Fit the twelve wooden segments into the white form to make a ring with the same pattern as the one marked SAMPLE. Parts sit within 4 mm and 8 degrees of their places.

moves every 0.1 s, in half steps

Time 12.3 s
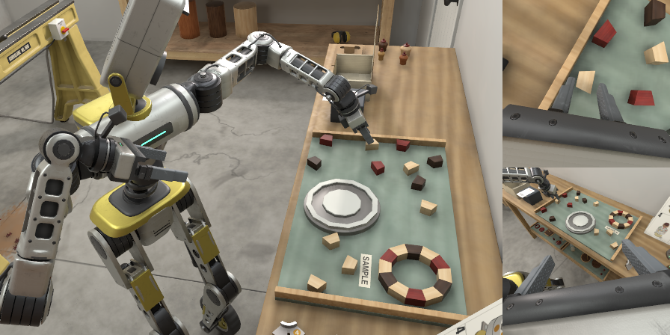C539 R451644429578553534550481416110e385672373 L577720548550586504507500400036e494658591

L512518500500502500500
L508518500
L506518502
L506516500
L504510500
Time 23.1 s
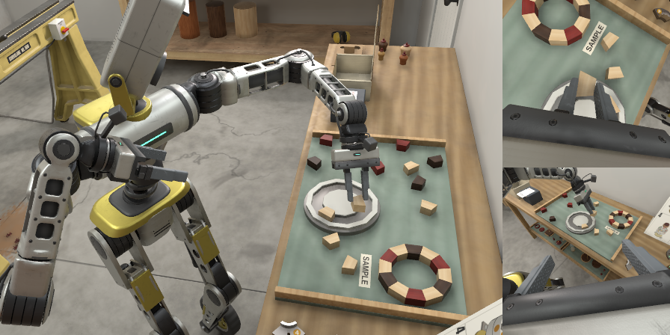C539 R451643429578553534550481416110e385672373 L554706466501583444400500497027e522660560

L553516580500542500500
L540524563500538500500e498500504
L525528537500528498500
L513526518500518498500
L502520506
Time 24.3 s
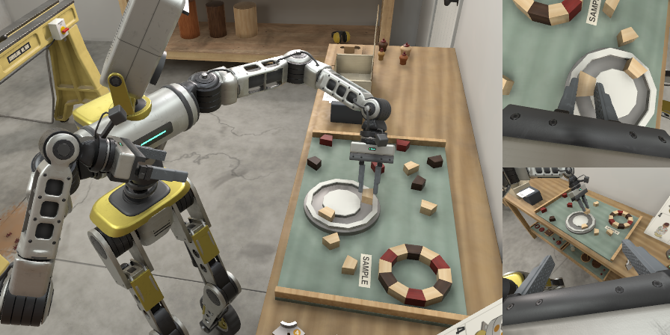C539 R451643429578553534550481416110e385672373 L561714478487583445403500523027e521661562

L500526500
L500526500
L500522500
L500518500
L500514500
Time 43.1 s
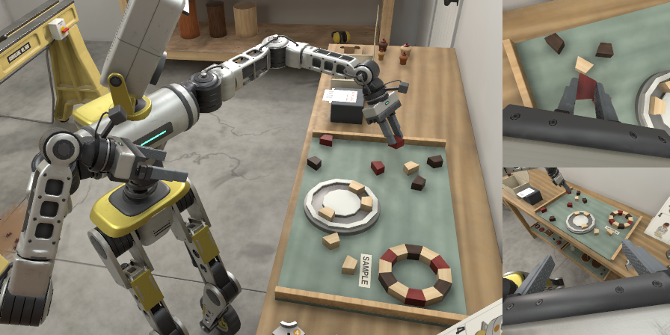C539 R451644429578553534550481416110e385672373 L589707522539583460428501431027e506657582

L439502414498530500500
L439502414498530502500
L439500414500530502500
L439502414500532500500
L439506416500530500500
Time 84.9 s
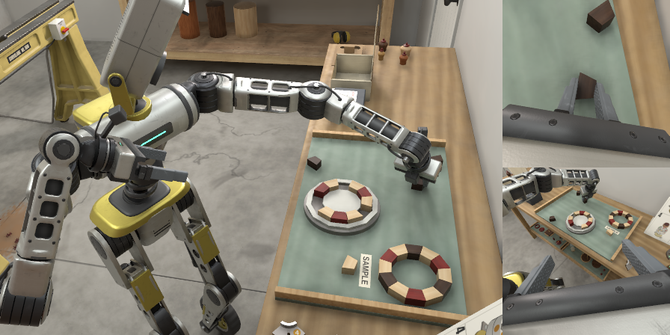C539 R451644429578553534550481416110e385672373 L603725500530587540580500440027e530665520

hold
hold
L500486500
L500470500500500500490
L496454500500504500500
L488444500500508500500
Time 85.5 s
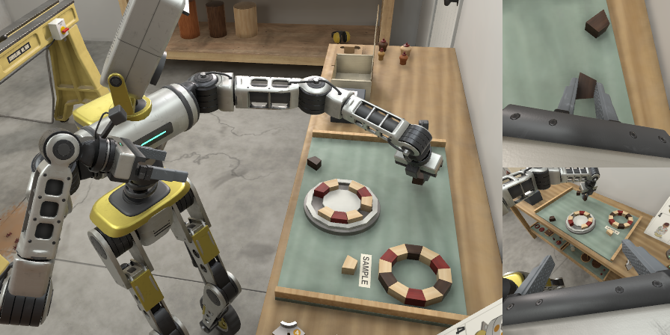C539 R451644429578553534550481416110e385672373 L603718500531586540579500438027e530663522

L478446501500518500500
L466454499500528500500
L450466500500540500500
L438476498500550500500
L424486498500554502500
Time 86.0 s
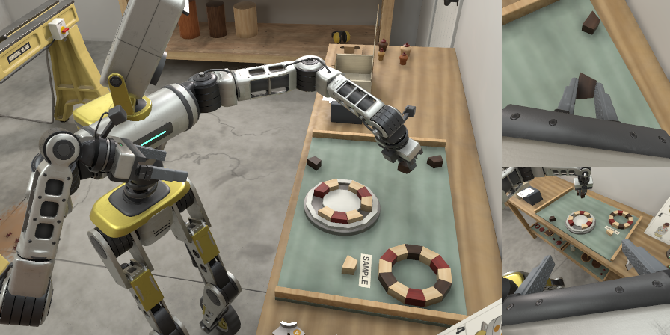C539 R451644429578553534550481416110e385672373 L590708500543586527553500416027e528657543

L412494495500554502500
L404500495500554502500
L400502495500554502500
L398504497500554502500
L398508495500554502500
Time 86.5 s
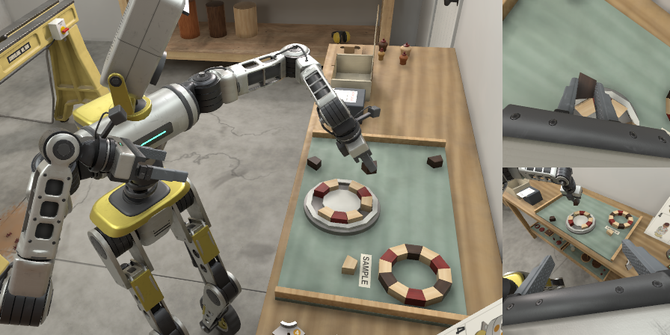C539 R451644429578553534550481416110e385672373 L565708499551586504507500400027e520658565

L408514495500550502500
L424522496500544502500
L450526498500532502500
L474526499500518502500
L490516498500508500500
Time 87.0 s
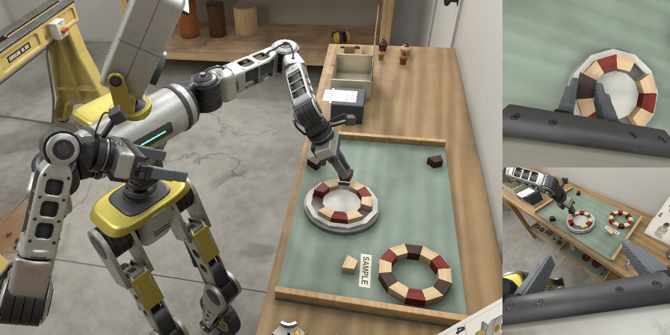C539 R451643429578553534550481416110e385672373 L550713498549587489478500403027e512659575

hold
hold
hold
L500506500
L500512500
L500516500
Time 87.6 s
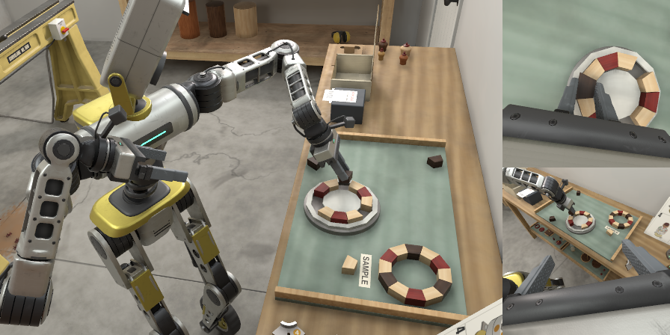C539 R451643429578553534550481416110e385672373 L550714498549586489477500403027e512659575

L500516498
L498518496
L498518494
L500518494
L500518498
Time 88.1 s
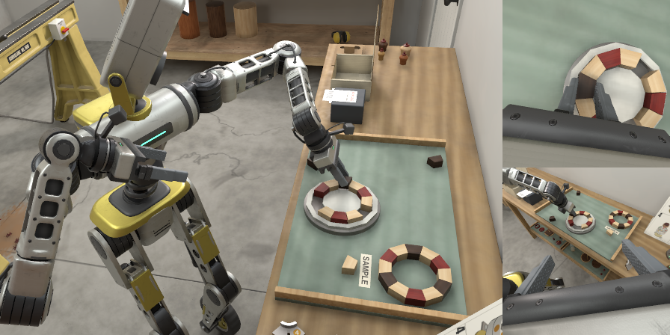C539 R451643429578553534550481416110e385672373 L550719497549586489477500403027e514659574

L500516500
L500514500
hold
hold
hold
L500500500
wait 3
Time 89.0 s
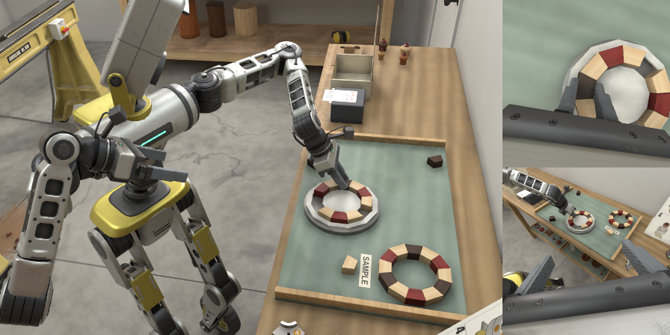C539 R451644429578553534550481416110e385672373 L550722497549586489477500403027e514660573

L500500500500500500513
hold
hold
hold
L498496500
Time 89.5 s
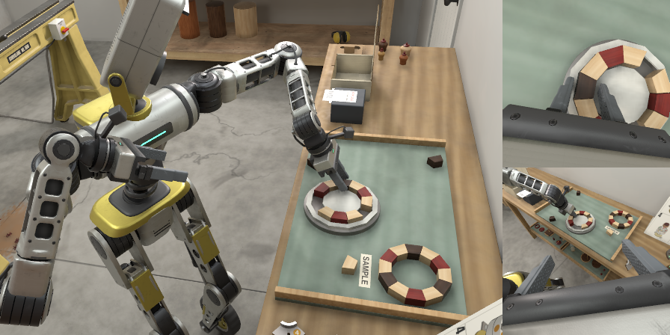C539 R451643429578553534550481416110e385672373 L550722497549586489477500403040e514660573

L496486500
L496472502
L500458508
L516452513500496500500
L539460521500490500500
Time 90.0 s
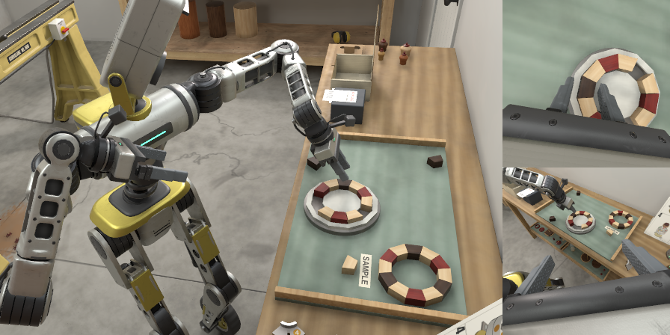C539 R451643429578553534550481416110e385672373 L550713499549586489478500402040e512659575

L565472526500486498500
L587486531500484498500
L603494535500484498500
L611498536500482496500
L613500538500482496500
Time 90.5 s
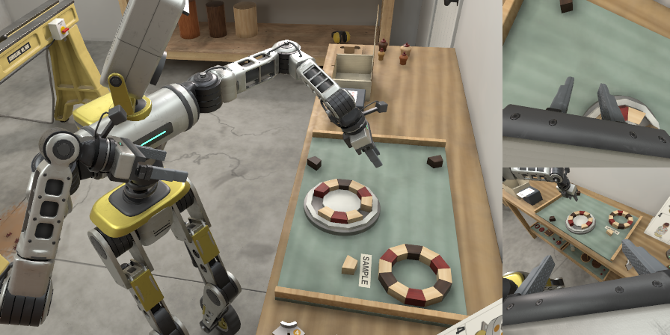C539 R451643429578553534550481416110e385672373 L577709508552585497495500400040e514659574

L613500538500482496500
L613500538500482496500
L613502538500482496500
L609508536500482496500e532500449
L601516533500482496500e532502441
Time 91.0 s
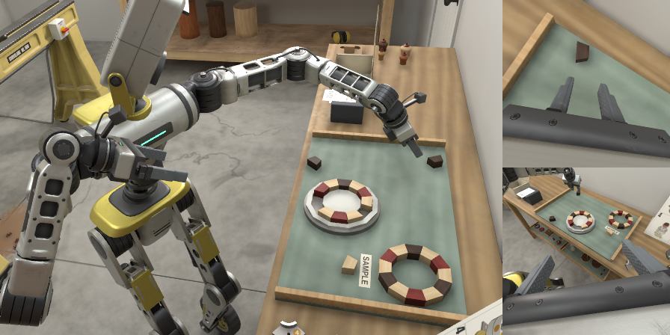C539 R451643429578553534550481416110e385672373 L606711518553584506511500401040e521659563

L587524527502482496500e530504437
L569538522502484496500
L552542514500488496500
L532540509500492496500
L516528503
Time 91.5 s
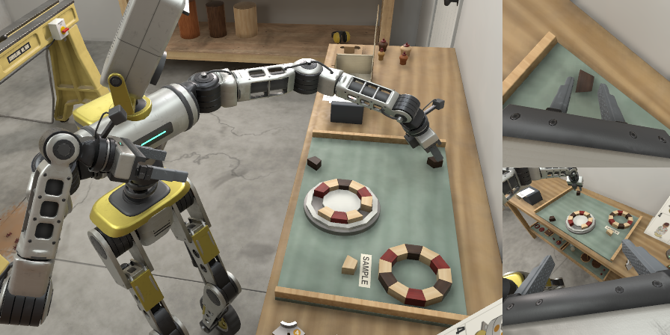C539 R451644429578553534550481416110e385672373 L620720522554583512522499403040e527662549

L506514502502498498500
hold
L500500498500500500500
hold
hold
L504508500
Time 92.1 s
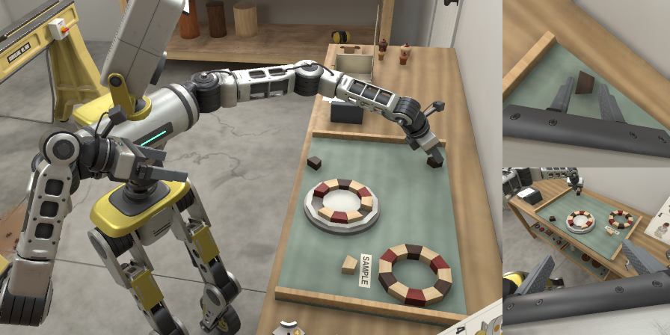C539 R451643429578553534550481416110e385672373 L621721523555583513523500403040e527663547

L508516502
L510522502
L508520502500502500500
L504512502
L502504500500500500480
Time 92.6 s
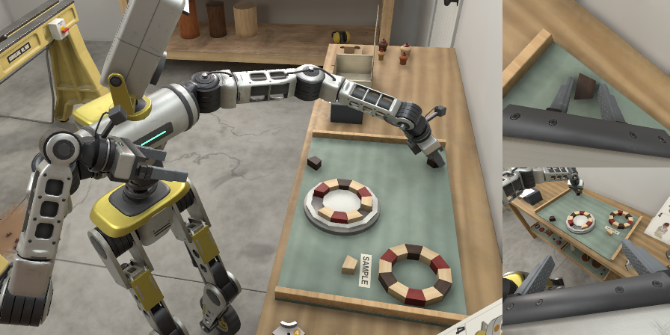C539 R451644429578553534550481416110e385672373 L623725523555583512522500402040e528665544

L500500500
L500498500
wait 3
L500500500500500500490
hold
hold
L500486500
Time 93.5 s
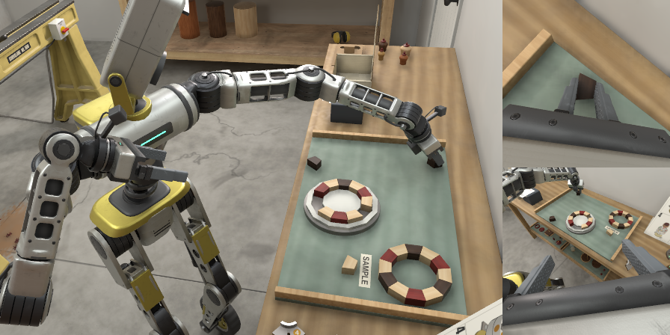C539 R451644429578553534550481416110e385672373 L623725523554583512522500402027e528665544

L500470500500502500500
L496446496500506500500
L488434490500512500500
L477434481500526500500
L465448469500542500500
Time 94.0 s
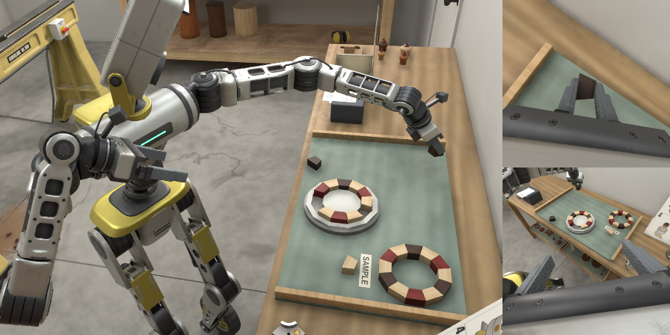C539 R451644429578553534550481416110e385672373 L620712521556583507512500401027e526660551

L453464456500558500500
L442476448500572500500
L434488442500578500500
L430498438498580502500
L428502436498580502500
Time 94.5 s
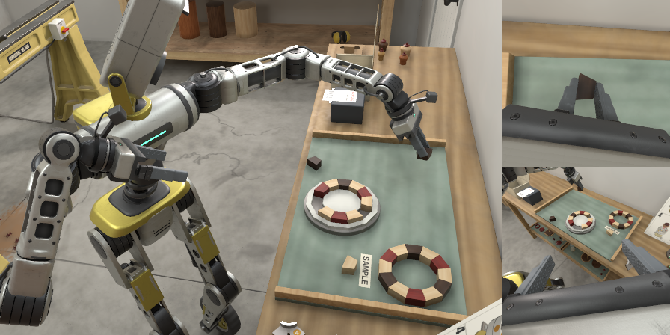C539 R451643429578553534550481416110e385672373 L605706507549583473451500413027e520659565

L428500436500580500500
L426500438500580500500
L426502438500580502500
L428502440500578502500
L428502440500580500500
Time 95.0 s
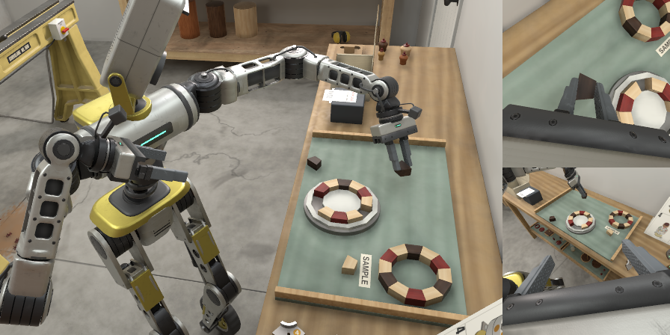C539 R451643429578553534550481416110e385672373 L585706491518583447405500467027e519660565

L428500440500580500500e521500465
L428500440500580500500e523498455
L428502440500580500500
L428508442500578500500
L434518448500570500500
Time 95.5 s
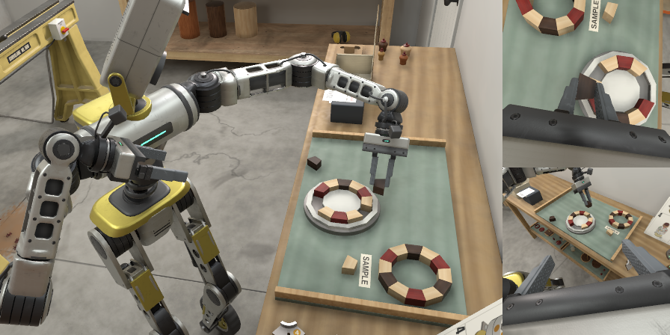C539 R451643429578553534550481416110e385672373 L566707475478583449408500539027e525661553

L445524456498560500500
L463530471500544500500
L482528487500528500500
L494518496
hold
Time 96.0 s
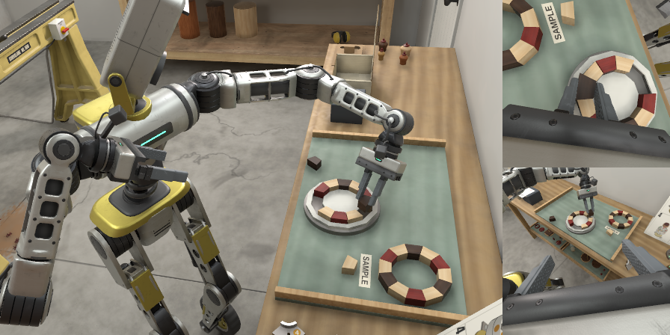C539 R451644429578553534550481416110e385672373 L557713468461583459427500568027e528664543

hold
L500500500
hold
L500506500
L500512502500502500500
L500516502
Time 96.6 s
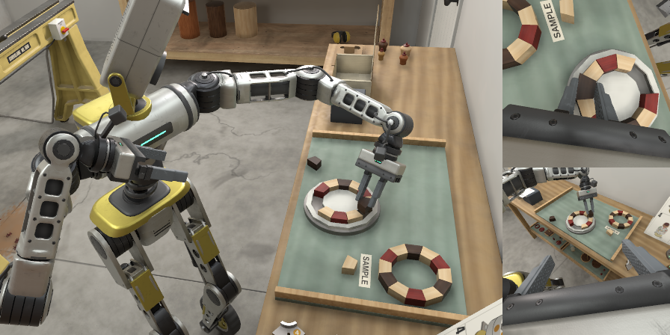C539 R451644429578553534550481416110e385672373 L557715469461583459427500569027e528664543

L498516500
L496518502
L496518504
L498518504
L498518502
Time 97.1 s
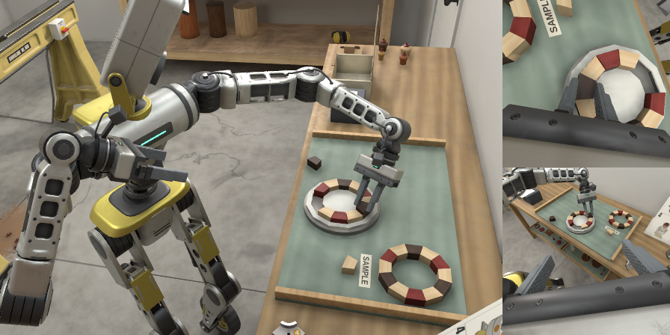C539 R451643429578553534550481416110e385672373 L557719469461583459428500569027e528666543

L500516500
L500514500
hold
hold
hold
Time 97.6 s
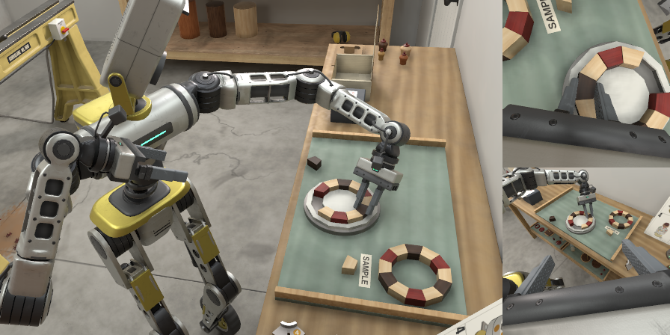C539 R451643429578553534550481416110e385672373 L557722469461583459427500569027e528667543

L500500500500500500513
hold
hold
hold
L502494502
L504480504
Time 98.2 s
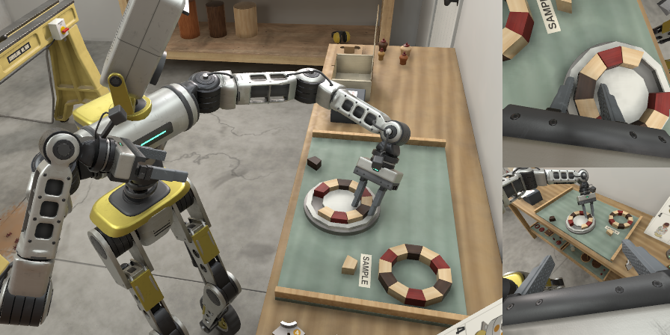C539 R451644429578553534550481416110e385672373 L557721470461583459427500569040e528667543

L504468502
L504462496500498498500
L497464480502494498500
L491470460504492498500
L480480437504490496500e509484470
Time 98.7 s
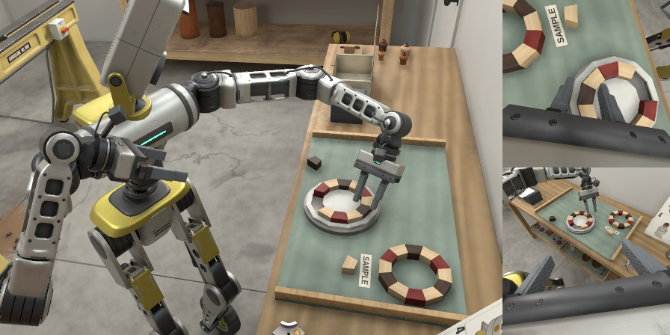C539 R451643429578553534550481416110e385672373 L556712464464584459425500566040e528664542

L473488415506486496500
L467494405506484496500
L467502403506484496500
L469508411506484494500
L471514421506484496500
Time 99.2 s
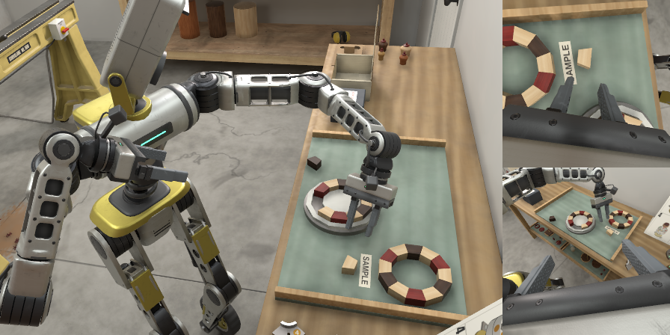C539 R451644429578553534550481416110e385672373 L548712440474588460416500554040e530662528

L476522433506484496500
L482532447504486496500
L485536460504490498500
L489534476502494498500
L496524488502496498500
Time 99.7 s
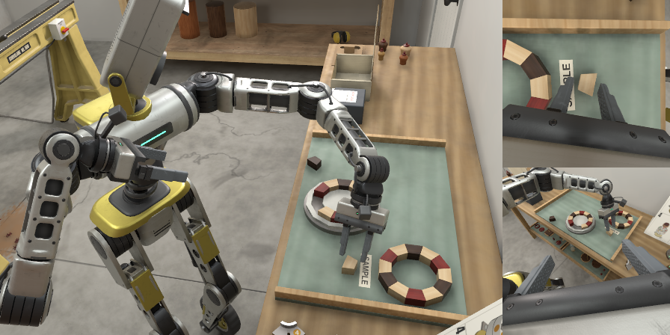C539 R451644429578553534550481416110e385672373 L543720429480590461411500546040e529664518

hold
L500502500
hold
hold
L496508500
L492516500500502500500
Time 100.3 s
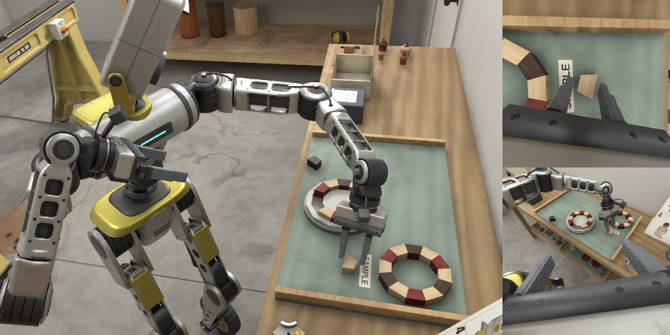C539 R451643429578553534550481416110e385672373 L543721428480590461411500545040e529665517

L494522498
L496520496
L498512496
L500504498500500500480
hold
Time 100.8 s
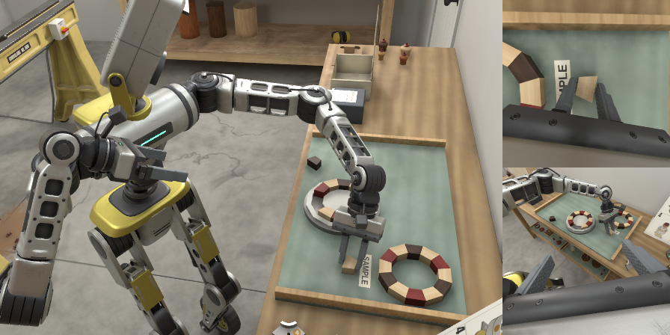C539 R451644429578553534550481416110e385672373 L542725428480590461411500546027e529666517

L500498500
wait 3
L500500500500500500490
hold
hold
L500486500
L500470502
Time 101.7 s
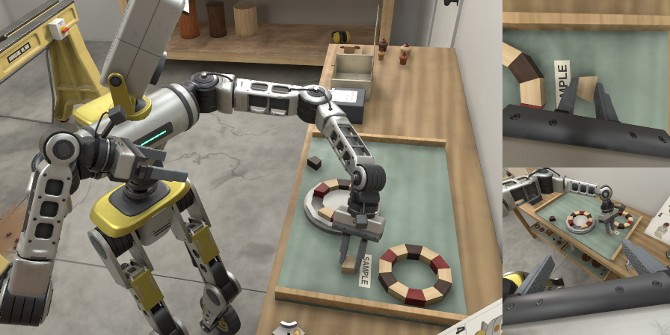C539 R451644429578553534550481416110e385672373 L542725428480590461411500546027e529666517

L500452506
L496444510
L493442524500496500500e505470532
L489450538500494502500e504470552
L486464554500492502500
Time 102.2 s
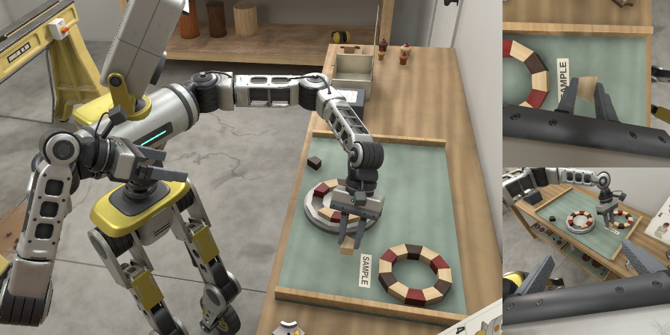C539 R451644429578553534550481416110e385672373 L541711433481590460410500544027e530659524

L484478569500490502500
L481488583500488500500
L477494595500488500500
L473498603500488500500
L473500607500490502500
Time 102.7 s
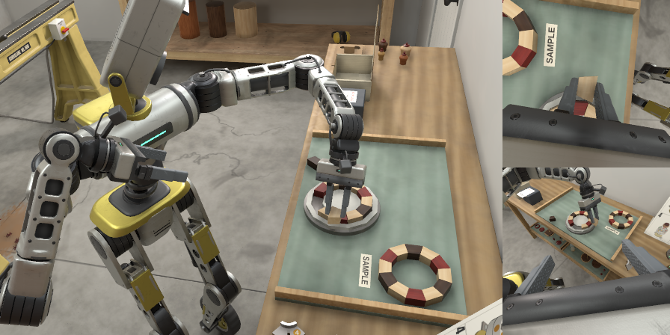C539 R451643429578553534550481416110e385672373 L535707455486590458406501534027e527658549

L474504609500490502500
L473508607502488502500
L477514593502490500500
L480520577502492500500
L488526550500494500500
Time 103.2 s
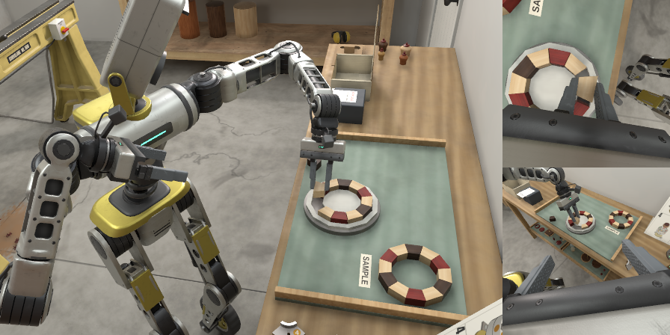C539 R451643429578553534550481416110e385672373 L529710481489590457403500525027e514658573

L495526526500496502500
L498516508
L500506502
hold
L500500500
hold
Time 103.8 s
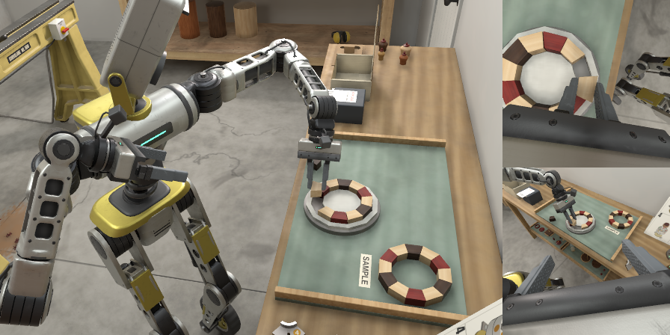C539 R451643429578553534550481416110e385672373 L528713485489590457403499523027e511658576

L500508498
L500516500
L502522500
L506524500500500498500
L504524500
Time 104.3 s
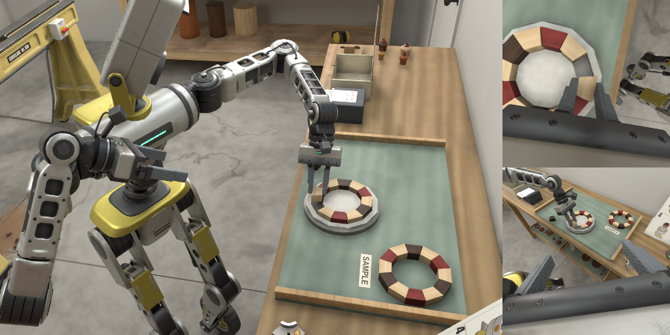C539 R451644429578553534550481416110e385672373 L529718484490590457403500523027e512659576

L502522500
L500520500
L502516500
hold
hold
hold
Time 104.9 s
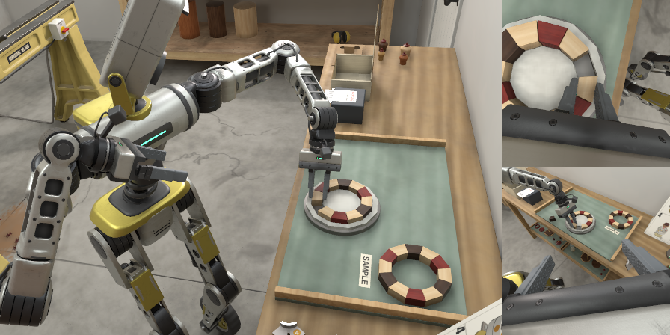C539 R451643429578553534550481416110e385672373 L529722484490590457403500523027e512659575

L500502500500500500513
hold
hold
hold
L500492502
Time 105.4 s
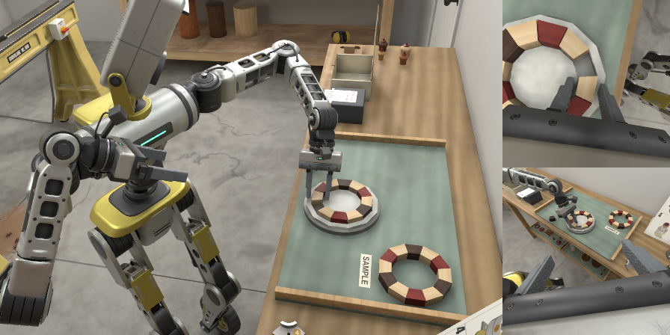C539 R451644429578553534550481416110e385672373 L529722484490590457403500523040e512659575

L500480506
L500468514500498500500
L503460524500494500500
L503462538500488500500
L502470552500480500500
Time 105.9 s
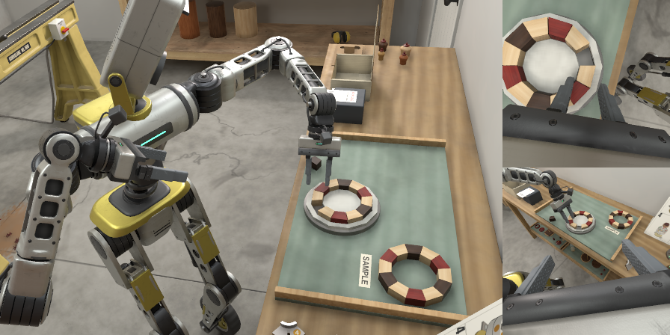C539 R451644429578553534550481416110e385672373 L529714490492590457402500519040e508658580

L500480564500470500500e440500554
L498488572500462500500e428502556
L499494578500460500500e422502553
L501498578500458502500e417498547
L501502578500458502500e417496539
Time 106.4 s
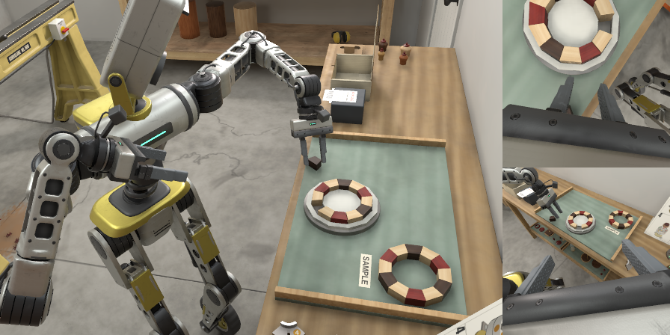C539 R451643429578553534550481416110e385672373 L529711509507590456401500485040e488658594

L501506578500458500500e415500535
L500510574500458500500
L502516566500458500500
L504524554502462500500
L505532538502466500500
